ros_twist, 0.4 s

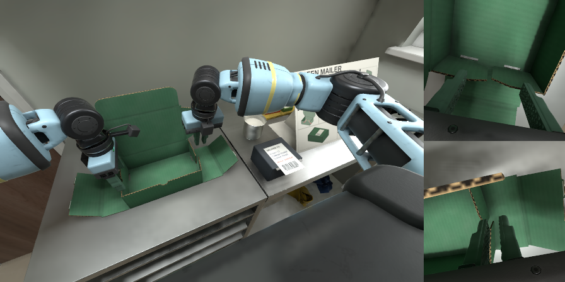R 519 -141 1007, 16 7 -98, 1 -100 -7, 14. L 495 120 979, -1 0 -100, -100 -1 1, 72. Base. Head -22 45. Camera 144 -30 1392, 66 -27 -71, -38 -93 0

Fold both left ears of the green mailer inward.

right_twist: {linear: {x: 0.000, y: -0.215, z: 0.010}, angular: {x: 0.43, y: -0.13, z: -0.04}}
right_gripper: {position: 0.009}
left_twist: {linear: {x: 0.000, y: 0.000, z: 0.000}, angular: {x: 0.00, y: 0.00, z: 0.00}}
left_gripper: {position: 0.072}
cmd_vel: {linear: {x: 0.000, y: 0.000}, angular: {z: 0.000}}
head: {pan: 0.00, tilt: 0.00}
